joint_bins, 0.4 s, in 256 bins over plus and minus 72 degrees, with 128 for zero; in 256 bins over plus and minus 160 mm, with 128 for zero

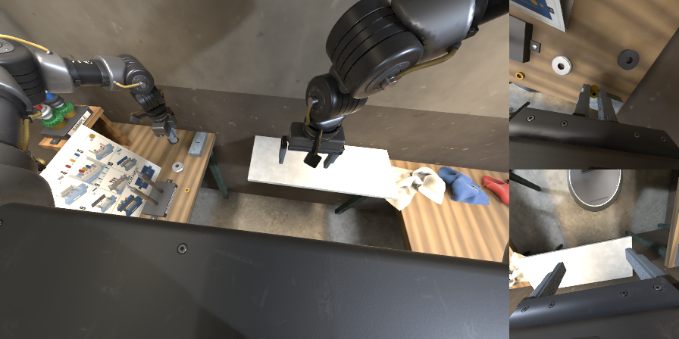R joints 121 11 -113 131 -58 13 -153, 375 -96 298, 0 0 -100, 0 100 0, 110. L joints 94 43 -123 84 -60 5 50, 548 407 112, 1 0 -100, 99 15 1, 15. Torso joints 872. Base. Camera 115 8 699, 48 6 -88, 12 -99 0

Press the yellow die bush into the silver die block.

128 128 128 128 128 128 128 255 147 136 131 143 112 134 132 0 128 128 128 128
